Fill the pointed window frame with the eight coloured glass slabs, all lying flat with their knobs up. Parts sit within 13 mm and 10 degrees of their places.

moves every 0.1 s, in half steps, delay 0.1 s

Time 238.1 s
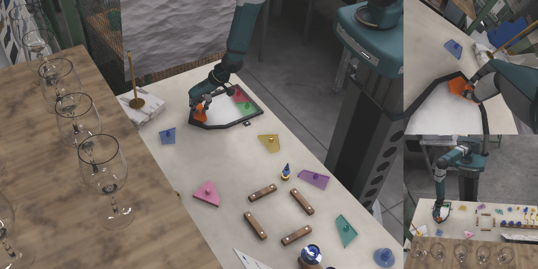C546 R494776544500600501400500499005t516533624i516561625m507545563e547639547

R498502500
R494500499
R492498498
R495498497500498500500
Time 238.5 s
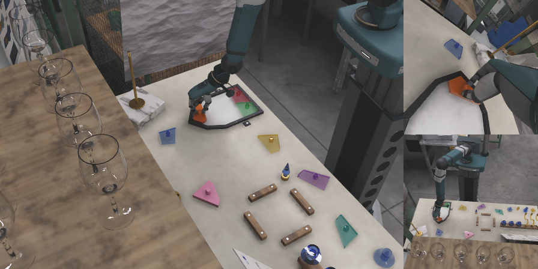C546 R493777544500600501400500499005t516533624i516561625m507545563e547640547

R497498497
Rt500509497i502490497
hold
hold
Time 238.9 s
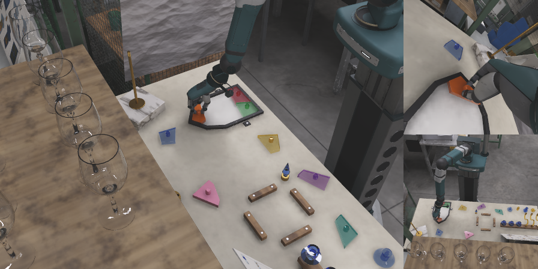C546 R492777543500600502400500498005t515533624i516561625m507545563e547640547

R500500500500500500500t500505499i500495499
Rt501500500i499500500
Rt500498500i499502500
Rt500498500i500503500
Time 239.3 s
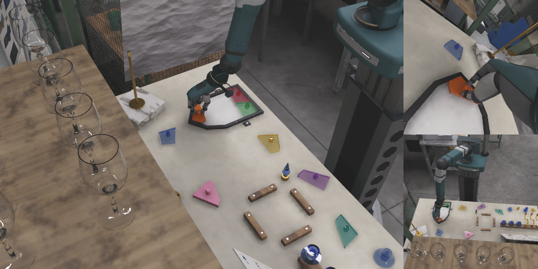C546 R492777543500600502400500498007t515532624i515562625m507545563e547640547

hold
Ri500501500
R500492500t500495500i500504500m500500502
R500476500i500504500m500499507
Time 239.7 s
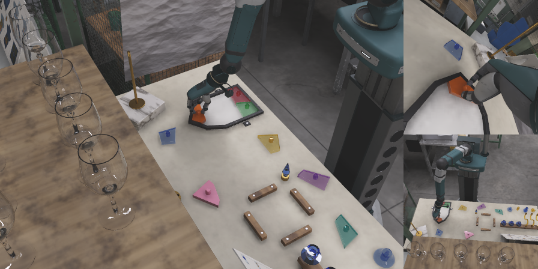C546 R492777543500600502400500498010t515530624i515564625m507545563e547639547

R512462482498500500500i500504500m500500506
R533456452494498499500t500498500m499500506
R548460421492494500500m499500502
R555472393490490500500m500500502
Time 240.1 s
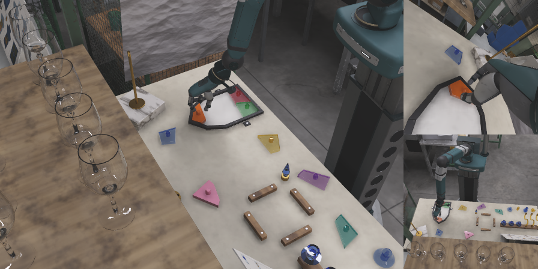C546 R496769537500600499400500497016t515525624i515569625m506544570e550631542

R558484378488488497500m500500502
R557490371488488497500
R558492369488486499500m500500502
R558492368488486499500m500500502
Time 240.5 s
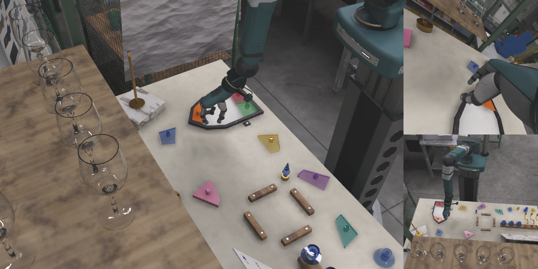C546 R508766513501600491401500489016t515525624i515569625m506544572e553627526

R560492370486486497500
R564492371486486497500m500500502
R571494374486486497500
R580498381486486497500
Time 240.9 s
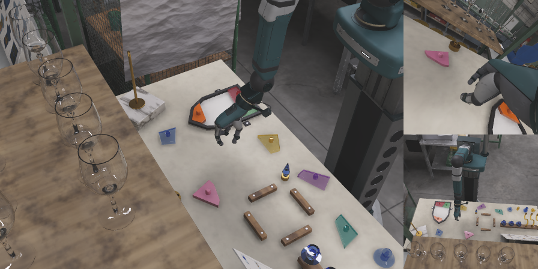C546 R520764487503598482402500479016t515525624i515569625m506544574e560626510

R587500386487486495500
R592500391485486495500
R598502399485486495500
R605504405485486495500
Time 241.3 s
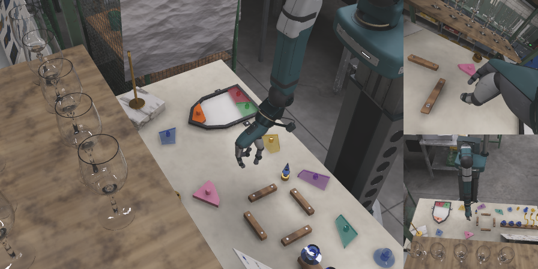C546 R538764464509596474405500469016t515525624i515569625m506544574e569627495

R610506412485486495500
R617508417485484495500
R619510424485484493500
R621510427483484492500
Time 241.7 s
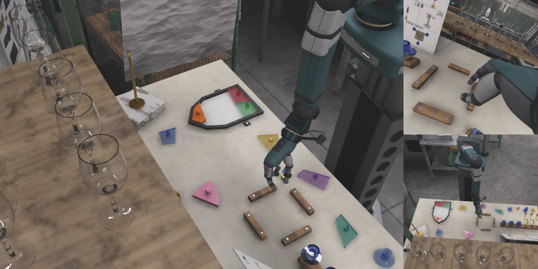C546 R560765446516593465409500459016t515525624i515569625m506544574e582630482

R621510427483484492500
R622512429484482490500
R616514430486484491500
R605514431488484491500
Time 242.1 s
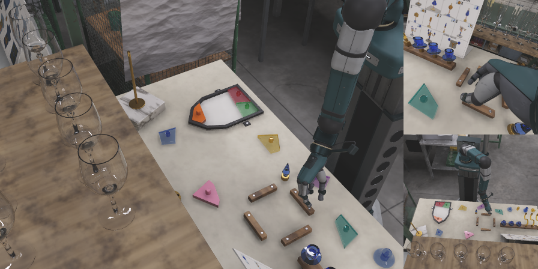C546 R585767431525587458414500448016t515525624i515569625m506544574e597636471

R582514443491486494500
R554512459495490497500
R528508474496494499500
R511504488
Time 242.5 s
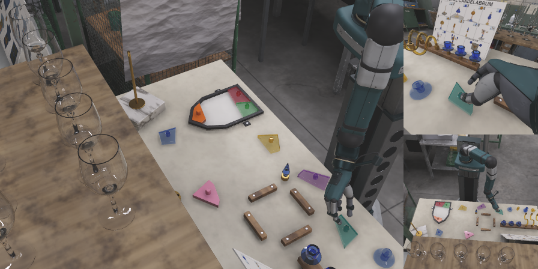C546 R599770421532584456419500441016t515525624i515569625m506544574e605640467

R503502497500498500500
R502500498
hold
hold
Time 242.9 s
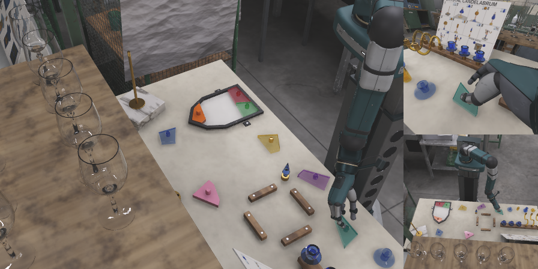C546 R600770420533584456420500440016t515525624i515569625m506544574e606640467

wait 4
R500506502
R500516502
R500528500
R502538500
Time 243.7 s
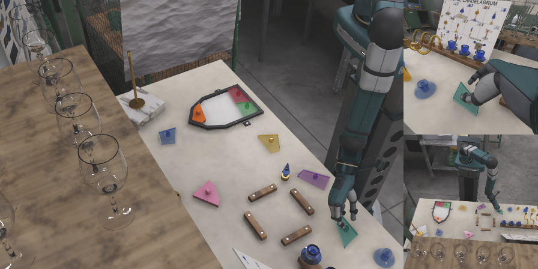C546 R600772420533584456420500440016t515525624i515569625m506544574e605643466

R502532500
R502524502
R500512502t500504499i500497499m500500499
R500506500t500504500i500496500m500499500
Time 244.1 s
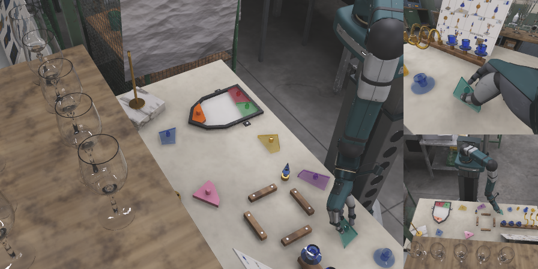C546 R601778420533584456420500440016t515525624i515569625m506544574e605648465

R498502500t500504500
Rt500503501m500500501
Rt500503500i500496500
Rt499504500i500496500
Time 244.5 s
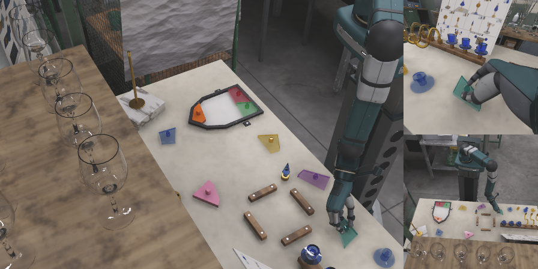C546 R601779420533584456420500440010t516529625i516565625m506543574e605648465

Rt499505500i500496500
Ri500496500
Rt499501499i500499499
Rt499505498i500495498m500500498
Rt500509497i502491497m500500497
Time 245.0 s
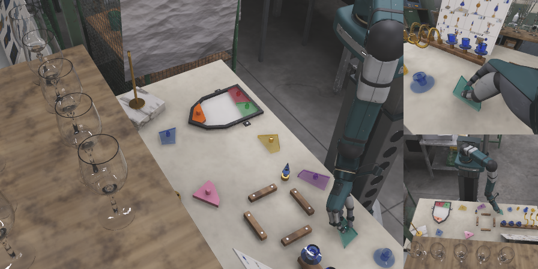C546 R600779420533584456420500440006t516532624i515561625m506544574e605648465

hold
Rt499508498i501493498m500500497
Rt499504499i500497499m500500497
R500498500m500500497
Rm500500497
R500498500503498503500m500500497
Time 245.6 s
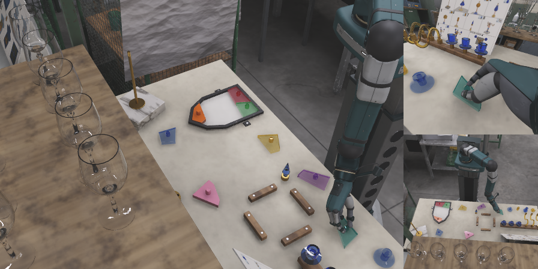C546 R601779420533584456420500440006t516532624i516561625m507544569e605648465

R500496498507492506500
R501494496513484513500
R501494494520474519500
R503496495527462526500
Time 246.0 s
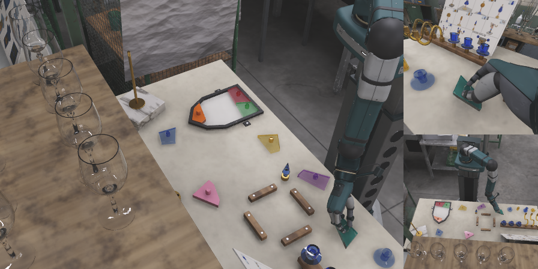C546 R600778419530588465425499434006t515532624i516562625m507544567e606645466

R504494493529454533500t501505499i501495499
R506494493527446537500t501506498i501494498m500501498
R506496493522444538500t501507498i501492498
R507498495518442539500t501506498i501494498m500500497
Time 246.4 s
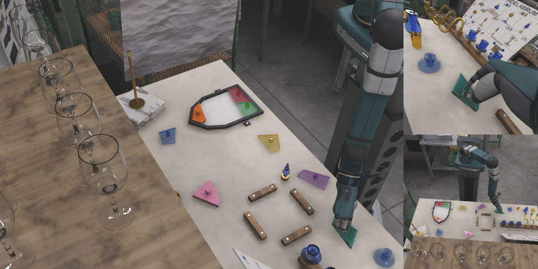C546 R601778419515598491452499412006t516532624i516561625m507544566e608640466

R507498497514442540500t500505499i500495499m500500498
R509498498510442539500t500503499i500497499m499500500
R508500500506446538500m500500502
R508500502501454533500
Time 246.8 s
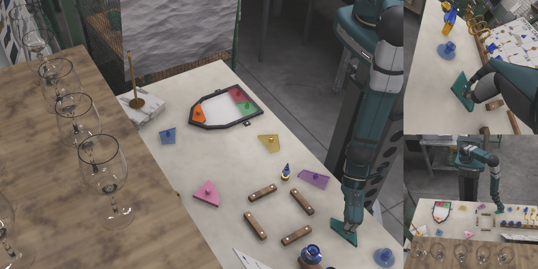C546 R601778419488599501491500400006t516532624i515561625m506545564e611639465

R505500503498462528500
R505502503498474520500
R504504501499484512500i500497500m500500501
Rt500501500i500499500m500500501
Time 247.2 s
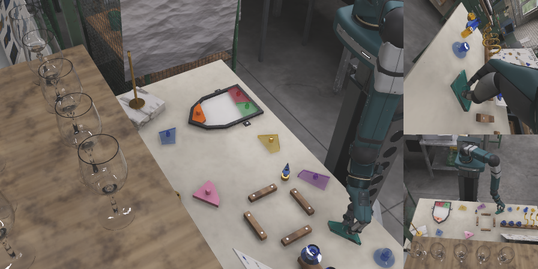C546 R601778419471595495515500401006t516532624i515562625m507544566e612640465

R500502500500498502500t500499500i500501500m500500499
Rt500497500i500503500m500500499
Rt500495500i500505500
hold
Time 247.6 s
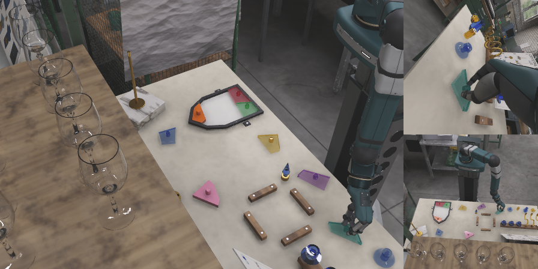C546 R601779419469595495517500402009t516530624i515564625m507544565e612640465

hold
Rt500498500i500502500
R500500500500502498500
R498498500501508494500
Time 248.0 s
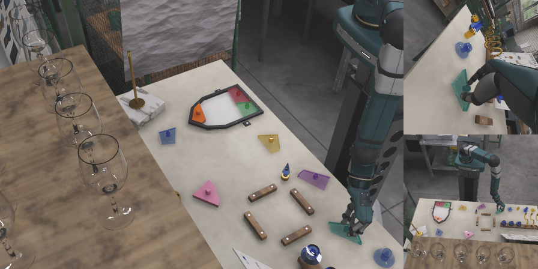C546 R602779419470595495517500401014t516527624i515567625m507544565e612640465

R496496499501518486500
R494494499502534474500m500500502
R492496498500550463500t500499500m500499505
R492498500495560456500m499500506
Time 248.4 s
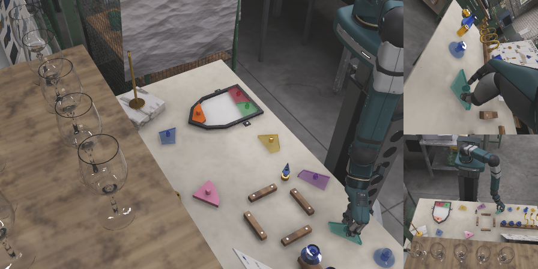C546 R601778419486599501494500400015t516526624i515568625m507544567e611639465

R491500502490566455500m500500503
R491500504486568454500i500501500m500500502
R490502506479566456500m500500503
R492502508474560459500
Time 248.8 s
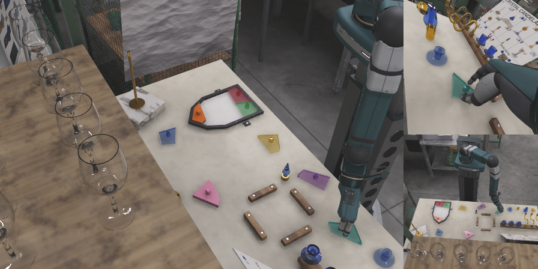C546 R601778419517598490449500414016t516526624i515569625m507543571e608640466

R494504509471554463500
R496502507477540472500m500500502
R497502505484524482500m500500501
R500502502492512492500
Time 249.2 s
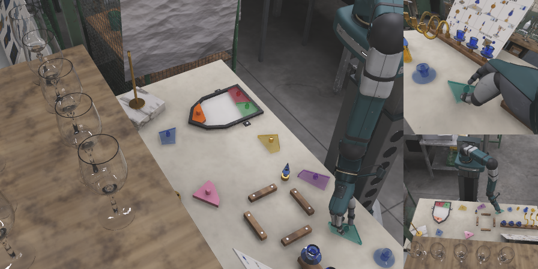C546 R600778420530590467426500433016t516525624i515569625m506543574e606645466

R500502500497504497500
hold
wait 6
R500500498
R500502498502498502500t500504500i500496500
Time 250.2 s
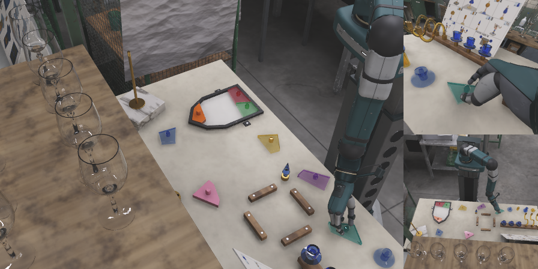C546 R600778419531589465425500434016t515525624i515569625m506543574e606645466

R500502498
Ri500496500
R500500500500500500500t500503500i500496500
Ri500496500
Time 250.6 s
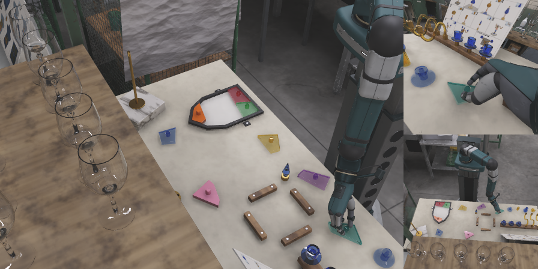C546 R600779419530589466426500433010t516529624i516565625m506543574e606645466

Rt499503500i500495500
Rt499498500i500495500
Ri500495500
Rt500502500i500498499
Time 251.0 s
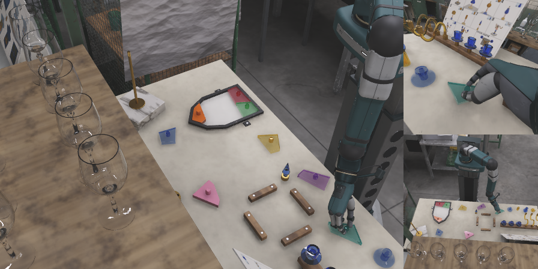C546 R600779419530589466426500433008t515530624i515561626m506543574e606645466

Rt500507499i501495498m500500498
Rt501511498i502492497m500500497
Ri502491497m500500497
Rt500510498i501490497m500500497
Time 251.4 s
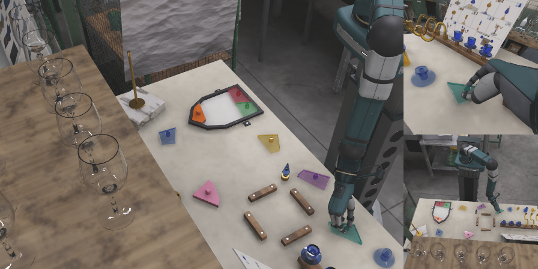C546 R601779419530589466426500433006t516531624i516559625m507544571e606645466

Rm500500497
Rt500510497i501490497m500500497
Rm500500497
R500498500
R500498500502496502500t500508498i501491497m500500497
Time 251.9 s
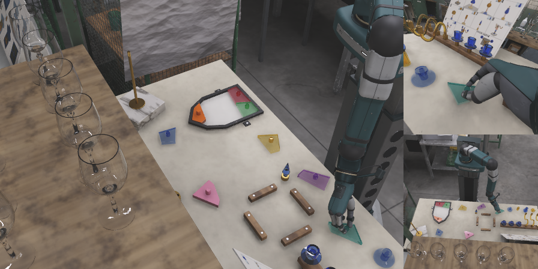C546 R601779419530589466426500433005t515531624i516559625m507544567e606645466

R500496498505492505500t500505499i501495498m500500497
R501496496511484513500t501504499i501496499
R501496496516474518500m500501500
R503496497521464525500i501495499m500500501
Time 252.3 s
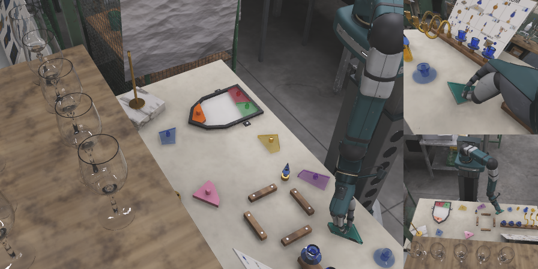C546 R601778419526594476434500425006t515531624i516560625m507544565e607643466

R503496495522456530500t500506499i500493498
R506496493521450533500t500507498i501492497m500500499
R507496495517450535500t500508498i501491497
R507496497512456529500t500507498i501493498m500501498
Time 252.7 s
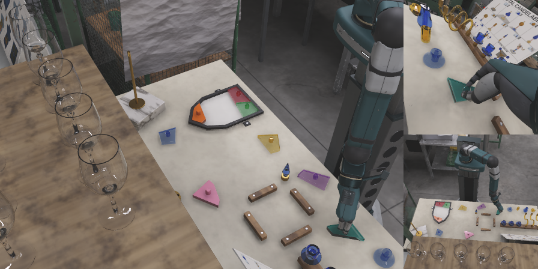C546 R601778419508600496462500407006t515531624i516559625m507544565e609640466

R504498499507464524500t500506498i501495498
R502500498505476515500t500504499i501496499m500500501
R502500498502486509500
R502498500501494504500m500499502
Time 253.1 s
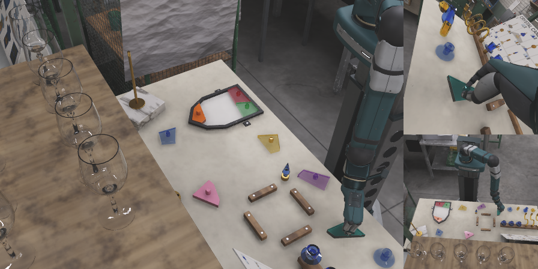C546 R601778418496600501481500402007t515531624i516560625m507545565e610639466

hold
hold
R500500500500500500500
hold
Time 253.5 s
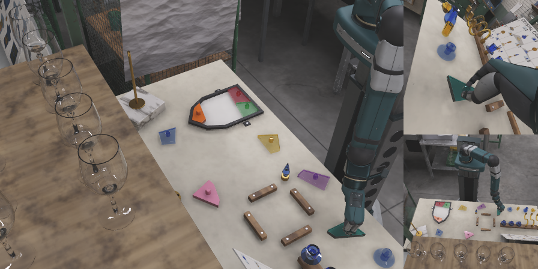C546 R601778418495600501482500402007t515530624i516560625m507544566e610639466

hold
R500500500
R500502500t500504499i500497499m500500501
Rt500501500i500499500
